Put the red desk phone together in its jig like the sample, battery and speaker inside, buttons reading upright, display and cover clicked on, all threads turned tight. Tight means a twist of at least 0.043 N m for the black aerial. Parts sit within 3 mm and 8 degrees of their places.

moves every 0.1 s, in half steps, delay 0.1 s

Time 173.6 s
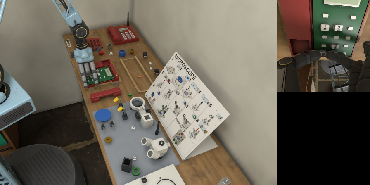C547 R438728495502600494539494408011t500481658i530608669m500515660r470610669e392554478

R502484499502498501500i500511492r500511491
R506458495500494500500i500510493r500509492
R525446485500476500500i500507494r500507495
R552456472498452499500i500505496
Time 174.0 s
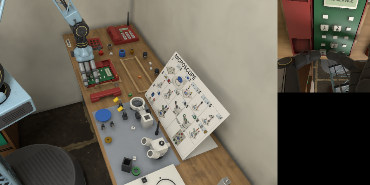C547 R439723495503600494543494410013t500481658i530621660m500517660r470621660e390549473

R577476460498434499500r500502498
R584492456499428498500i500504496
R579502459499428498500i500504496r500501499
R577504460499432498500
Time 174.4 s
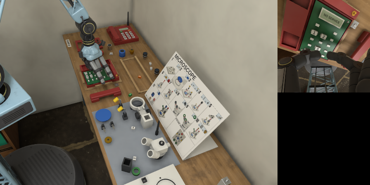C547 R455719487506600495579492439013t500481658i530622659m500517660r470624657e404547464

R574504462499434498500
R570504462501438496500i500504496
R568504462501440496500
R567504464501440498500
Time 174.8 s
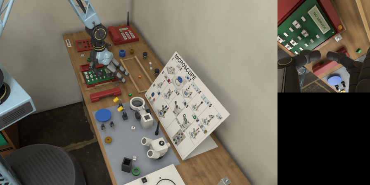C547 R470720479509600498598491483013t500481658i530622659m500517660r470625657e418547454

R569504464501440498500i500503497e558506453
R569504464501440496500e550508459
R567504464501440496500e551508455
R567504464501440498500e555510450
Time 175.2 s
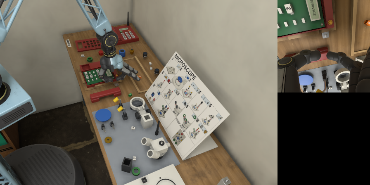C547 R484721471511599503596489527013t500481658i530621660m500517660r470625657e430548444

R567508464501440498500e555514450
R564512467502442499500i500503497e555518450
R555518470502452499500
R540526478501466498500
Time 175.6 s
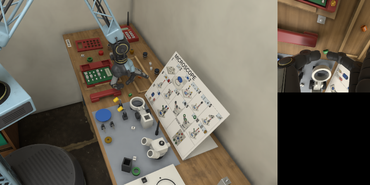C547 R498723464509599508576488564013t500481658i530621661m500517660r470625657e442552434

R522526488501480498500i500503497
hold
hold
Ri500503497
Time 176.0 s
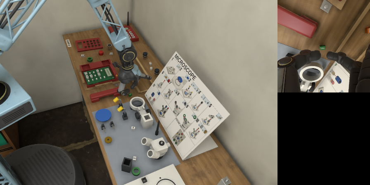C547 R502727462509599509567487573013t500481658i530619662m500517660r470625657e446555431

R500500500500500500500
R502506501t500498500i500503497m500503500
R502516501500502500500i500503497
R502524501500504500500i500503497m500502500
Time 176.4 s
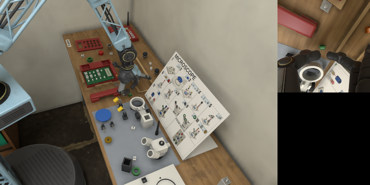C547 R502727462509599509567487573015t500480658i530617663m500518660r470625657e447556432

R504526501500504500500
R504522501i500505496
R501520502
R499518502
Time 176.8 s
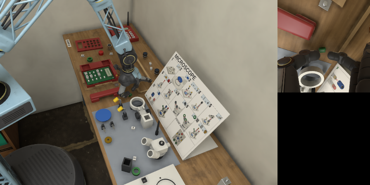C547 R503733462509599509569487571017t500479658i530617664m500519660r470625657e450560433

R500518500i500505496
R500514500i500505496
hold
hold
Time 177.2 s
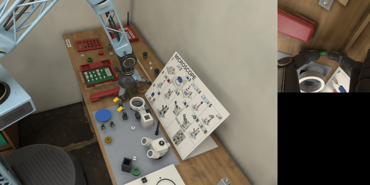C547 R503736462509599509569487571018t500479658i530623659m500519660r470625657e452562434

hold
Rt500504500m500496500
Rt500505500m500495500
Rm500495500
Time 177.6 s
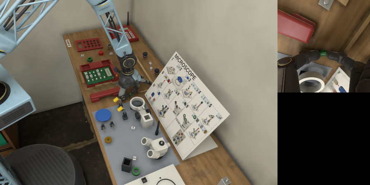C547 R503736462509599509569487571013t500481658i530625657m500517660r470625657e452562434

Rt500504500m500495500
Rt500500499i500499501m500498499r500499501
Ri500496503r500497503
Ri500495504m500498498r500496504
